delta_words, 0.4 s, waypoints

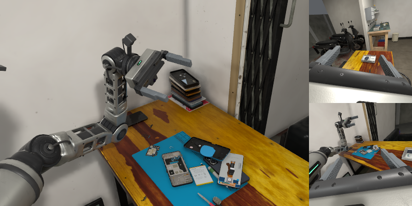R -84 405 130, 25 7 97, 96 6 -26, 110. L 30 304 608, 81 7 -59, -56 41 -72, 110. Camera 699, -4 52 85, 100 8 0

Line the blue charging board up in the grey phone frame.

R up 44 tipaway 0 L left 1 up 45 tipaway 0
